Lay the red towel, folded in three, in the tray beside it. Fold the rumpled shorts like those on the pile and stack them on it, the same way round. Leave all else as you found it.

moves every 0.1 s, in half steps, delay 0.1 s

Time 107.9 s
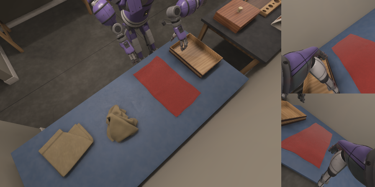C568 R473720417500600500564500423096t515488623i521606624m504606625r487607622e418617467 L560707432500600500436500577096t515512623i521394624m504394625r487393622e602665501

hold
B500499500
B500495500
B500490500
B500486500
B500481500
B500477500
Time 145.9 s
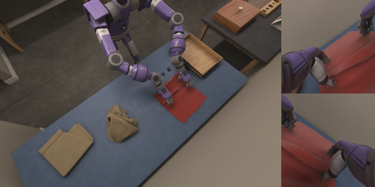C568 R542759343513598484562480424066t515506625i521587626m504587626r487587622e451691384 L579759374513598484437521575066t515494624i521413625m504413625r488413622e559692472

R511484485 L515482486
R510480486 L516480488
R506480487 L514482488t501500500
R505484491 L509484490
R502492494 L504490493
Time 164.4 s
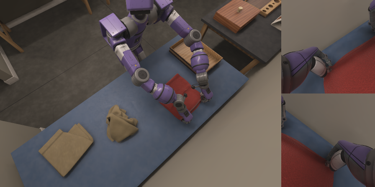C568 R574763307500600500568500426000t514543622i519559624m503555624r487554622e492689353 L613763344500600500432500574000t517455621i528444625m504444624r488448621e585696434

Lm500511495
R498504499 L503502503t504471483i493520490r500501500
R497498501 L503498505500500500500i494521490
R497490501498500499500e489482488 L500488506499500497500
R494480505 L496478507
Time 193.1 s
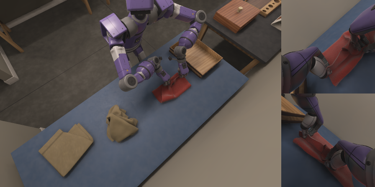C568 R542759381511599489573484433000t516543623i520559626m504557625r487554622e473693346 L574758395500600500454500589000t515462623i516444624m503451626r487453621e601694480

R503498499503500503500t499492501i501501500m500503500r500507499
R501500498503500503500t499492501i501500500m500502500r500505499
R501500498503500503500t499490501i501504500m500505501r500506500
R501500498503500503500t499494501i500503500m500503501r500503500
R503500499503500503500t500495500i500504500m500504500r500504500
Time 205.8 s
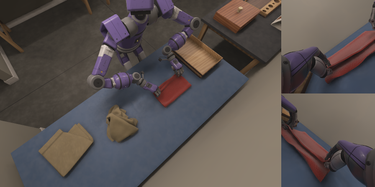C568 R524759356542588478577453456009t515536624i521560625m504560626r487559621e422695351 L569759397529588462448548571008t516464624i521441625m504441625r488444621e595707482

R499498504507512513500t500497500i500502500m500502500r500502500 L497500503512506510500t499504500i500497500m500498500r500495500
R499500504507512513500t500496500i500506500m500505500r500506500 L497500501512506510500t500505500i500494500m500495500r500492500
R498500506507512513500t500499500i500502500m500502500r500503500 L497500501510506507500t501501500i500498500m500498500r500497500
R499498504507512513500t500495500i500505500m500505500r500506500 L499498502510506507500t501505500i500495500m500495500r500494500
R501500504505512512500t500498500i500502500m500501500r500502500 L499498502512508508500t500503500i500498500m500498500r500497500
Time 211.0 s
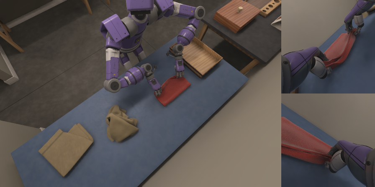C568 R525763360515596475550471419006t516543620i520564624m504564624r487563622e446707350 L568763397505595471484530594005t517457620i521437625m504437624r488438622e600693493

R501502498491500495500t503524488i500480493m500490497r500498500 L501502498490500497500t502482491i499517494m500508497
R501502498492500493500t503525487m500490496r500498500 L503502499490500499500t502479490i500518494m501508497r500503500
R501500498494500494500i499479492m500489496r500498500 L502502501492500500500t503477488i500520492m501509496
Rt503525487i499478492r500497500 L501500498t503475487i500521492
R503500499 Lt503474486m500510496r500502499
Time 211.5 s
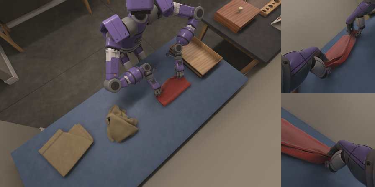C568 R525762360520593468549463421005t517543620i521564625m504563625r487561622e445708350 L569763397506593463485537592003t517456621i521437625m504439624r487441622e599695494

R503500497 L501500496
Rt502526486i497478491m501489496 Li498522491r500502499
R501500498t502527486 L501498498t502474486m500511496
R501498498r500498499 Lr500502500
Ri499477491m500489495 L501500498i497523491
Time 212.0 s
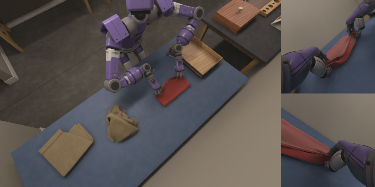C568 R526762360520593468549463421005t517543621i521563625m504563625r487559622e445708350 L569762396506593463485537592003t518456621i523437625m504439625r487441622e599695494

Rt503527485m500488495 Lt502473485m501511495r500503500
hold
Rr501498500
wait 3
Rm501488495
Ri498476490
hold
Rt503528485
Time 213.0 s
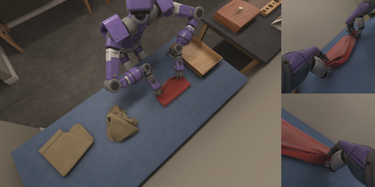C568 R526762360520593468549463421005t516543621i519564625m504562625r488558622e445708350 L569762396506593463485537592003t518456621i524438626m504439625r487442623e599695494

hold
hold
R501496498e508494496 L501496498
R503490497501500503500e506490494 L501490496502500501500
R506482495503500503500e502486492 L504480495504498501500
R507472492503500503500 L506472494506498500500
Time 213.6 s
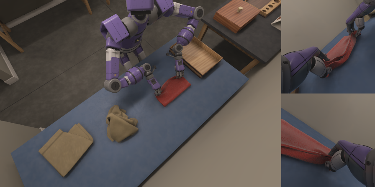C568 R526761359519593469549463421004t516543621i518564625m504562625r488558622e446707349 L569761396506593464485537592003t518456621i524438626m504439625r487442623e600694494

R507462490505498504500 L509462490506498500500
R510454486507498504500 L510454486508498502500
R514452483507498504500 L514452483508498502500
R516452482507498504500e505464485 L517454480508498500500m500512495
R517452478507498504500e507462483 L517452478508498500500
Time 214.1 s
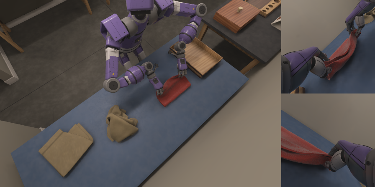C568 R528751356516595474551470420005t516543621i518564625m504562625r488557622e446701346 L571751393505595470482531594003t518456621i524438626m504439625r487442623e602687491

R518454476507498504500 L518454476508498502500e511460476
R518456474507498504500 L518456474508498502500i496523491
R521456471505498504500m500488495 L521456473508498500500r501503499
R524456470507498504500 L521456473510498501500t502471484i496523490
R523458472507498504500 L518458474508498500500i496523490
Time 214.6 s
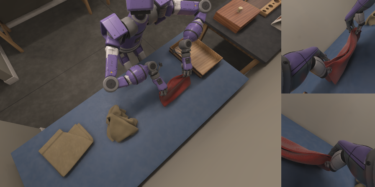C568 R534738349512597481554478419005t516543622i518563625m503562625r488557622e448690342 L577738386505597478480522595003t518457621i524438626m504440625r487443623e605675483

R521460471505498504500t504529484r500499500 L513460479508496502500
R522462469505494504500 L510464480508494502500i498524490
R523464467505490504500 L510464482506490502500r500502499
R522466463505486504500 L506464481506484502500m501511495
R523466461503486503500e497468495 L504466480506482502500e502476467
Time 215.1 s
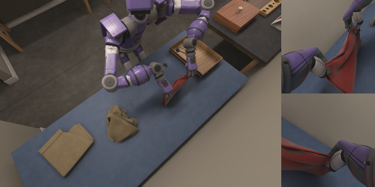C568 R540727341509599488560485422004t516542622i517563625m503561625r488556622e448683341 L580727380504599485474516595002t515457622i517438625m504441625r488444622e605669477

R521466458503486503500 L500468479504484501500e499474468
R521468458503484503500 L498470480504484501500
R521474458503484503500 L498474480506484502500
R523476459503484503500 L496476480506484500500
R524476457503484503500 L494478479504484499500
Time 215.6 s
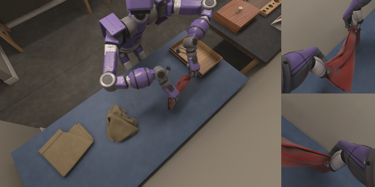C568 R546719330507599493572490431004t517542622i517563625m503561625r488556622e450676340 L579719375504599490459511591003t515457622i517438625m504441625r488444622e604664467

R524482457502482501500r500499500 L492480479502480501500
R523486459500478500500 L490484478502478501500
R523486459500478500500 L488486477502478501500
R524486457498478499500 L484486476500476500500
R523488459498476499500 L484488476500476500500
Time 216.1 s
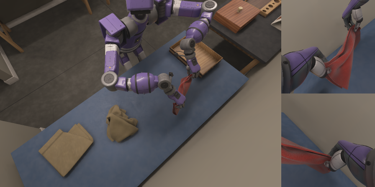C568 R552715320507600496583492444004t518542622i517563625m503560625r488555622e453675339 L577715370505600493445508583003t515457622i517438625m504441625r488444622e602661458

R523490459500476500500 L482490476501476498500e479486445
R525492460500478500500 L479492473501476498500e477486445
R523494461498480499500i503476491 L479494475500478500500e476492449
R519494466498482499500 L480494477500482500500
R516496474501484498500t501530483m501489495 L484496483500484500500
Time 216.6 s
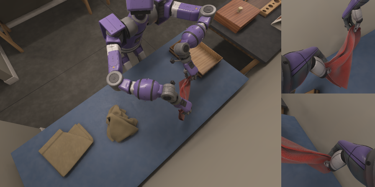C568 R558712309508600497593492463004t519543622i519563625m503560625r488555622e461674340 L572712363506600494428509569003t515457622i517438625m504441625r488444622e596659444

R512500483500490500500i497476490 L489500488500490500500
R507500490498494499500r500499500 L492500493500494500500
R504498495 L497500497
hold
hold
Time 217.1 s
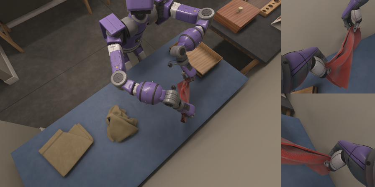C568 R561712305508600497596491472003t519542622i516562625m503558624r488555622e466674341 L569712360507600495422509562003t514457622i517438625m504440625r488444622e593659438

hold
hold
hold
hold
hold
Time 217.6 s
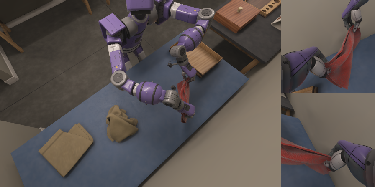C568 R561712304509600497595491472003t519542622i516562625m503558624r488554622e466674340 L569712360507600495422509562003t514457622i517438625m504440625r488444622e593659438

hold
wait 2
B500501504
B499503513
R502500501 B497505525
B496506536
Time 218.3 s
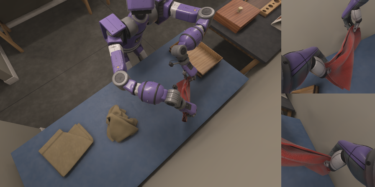C568 R567712308509600498596491475003t519543622i516562625m503558624r488554622e471674341 L573712364507600495420509559003t514457622i517438625m504440625r488444622e594659443

B495508546
B494510555
B492512562
Rm502491496 B492513568
B491514573
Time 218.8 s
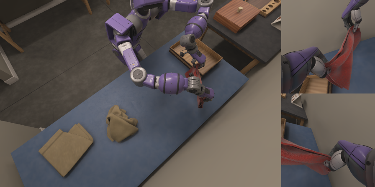C568 R599712338509600500600491496002t520543622i516562625m503557624r488554622e498674349 L593712393508600497409509541003t514457622i517438625m504440625r488444622e597659475

B491514576
Rt500530483 B491514577
B491514578
R500500500500500500500i504475490 B491514576
B491514574
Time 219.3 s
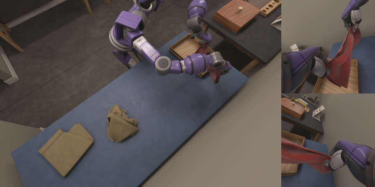C568 R632712386508600502596491526001t522543622i516562625m504557624r488554622e532674368 L610712438508600499401509513003t514457622i517438625m504440625r488444622e590659517

B492512568
R499498497 B493511561
B494510553
B495508544
B496507535
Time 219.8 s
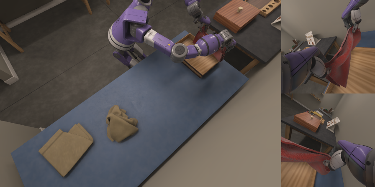C568 R646712429508600504588492546001t523543622i516562625m504556624r488554622e553674388 L614712474508600501401509491003t514457622i517438625m504440625r487444622e577659547

B497505525
B499503514
hold
hold
hold
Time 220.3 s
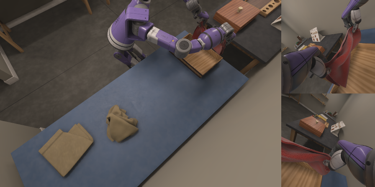C568 R648712439507600504586491551001t523544622i516562625m504556624r488554622e557674394 L614712482508600501401509486003t514457622i517438625m504440625r487444622e573659553

hold
hold
hold
hold
R500500500 L500500500
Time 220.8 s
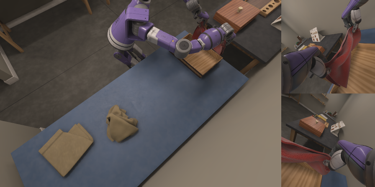C568 R648712438508600504586491551001t523544622i516562625m504556624r488554622e557674394 L614712482508600501401509486003t514457622i517438625m504440625r487444622e573659553

hold
hold
hold
hold
hold
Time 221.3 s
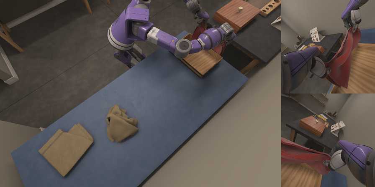C568 R648712439508600504586491550001t523544622i516562625m504556624r488554622e557674394 L614712482508600501401509486003t514457622i517438625m504440625r487444622e573659553

hold
hold
hold
hold
R500502500 L501502504
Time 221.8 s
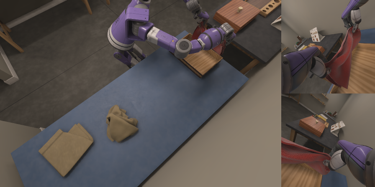C568 R648712438508600504586491550001t523544622i516562625m504556624r488554622e557674394 L614712482508600501401509486003t514457622i517438625m504440625r487444622e573659553

R499506504 L502506507
R496512505 L502512513500498500500
R493516508500498500500 L504516520500496500500
R493522510 L506522523500494500500
R493528510 L506530523500494500500
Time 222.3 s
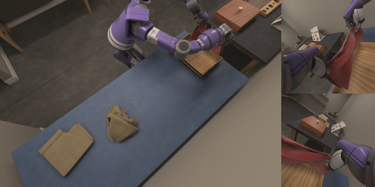C568 R647715440508600505585491551001t523544622i516562625m504556624r488554622e557676393 L615715485509600501402509484003t514457622i517438625m504440625r487444622e573660555

R496534507500498500500 L505534518500494500500
R497536503 L503534511501494498500
R496538501 L499538504
R496542499 L497542501e502516494
R495544496 L496542499
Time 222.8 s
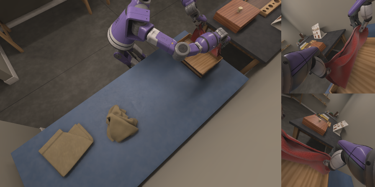C568 R646726441507600505585491552000t523544622i516562625m504556624r488554622e556681393 L615726488509600502402509480003t514457622i517438625m504440625r487444622e573666556

R495538496 L496538499
R492536493501500498500 L493536496
R490528491 L488530490501500498500
R486524485503500497500 L480526483501502496500
R481522480503500497500 L473524479502502494500
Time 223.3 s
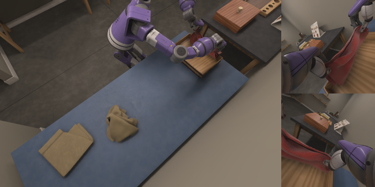C568 R643734439509599506585489552000t523544622i516562625m504556624r488554622e553686390 L612734486511599502402511481003t514457622i517438625m504440625r487444622e573672554

R477522478503500497500 L470522476
R477522478504502495500 L468522473501502496500e507514471
R479520479e475506471 L470522476502502494500e506510473
R479522479501500496500e476506476 L472522477t506470484
R479520481502500494500e475506478 L473522479501500496500
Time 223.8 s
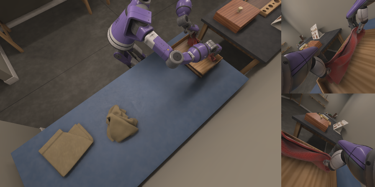C568 R638740435512599507584485552000t523544622i516562625m504556624r488554622e547688384 L605740480515599503403515483003t514457622i517438625m504440625r487444622e574675548

R479520481503500497500 L473522479501500496500
R477522480503500497500 L473522479501500496500i503525490m501512494
R479522481503500497500m501492496 L473522479501500496500
R479522481503500497500 L474522477502502494500r500503499
R479522481503500497500 L474524477t503470483
